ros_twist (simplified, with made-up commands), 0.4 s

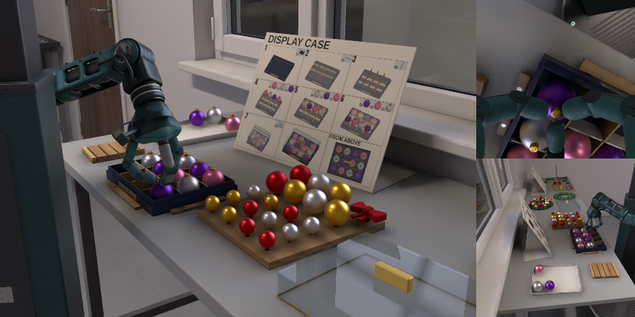R -56 -290 49, 1 -4 -100, 90 44 -1, 17, tips 0 -17 136, 14 8 136, -15 9 137. Base. Camera -1078 -404 449, 94 -3 -33, -4 -100 -3

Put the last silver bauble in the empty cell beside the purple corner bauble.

twist: {linear: {x: 0.048, y: -0.009, z: 0.070}, angular: {x: 0.00, y: 0.00, z: 0.13}}
gripper: {position: 0.018}
thumb: {thumb_x: 0.000, thumb_y: 0.000, thumb_z: 0.000}
index: {index_x: 0.000, index_y: 0.000, index_z: 0.000}
middle: {middle_x: 0.000, middle_y: 0.000, middle_z: 0.000}
cmd_vel: {linear: {x: 0.000, y: 0.000}, angular: {z: 0.000}}
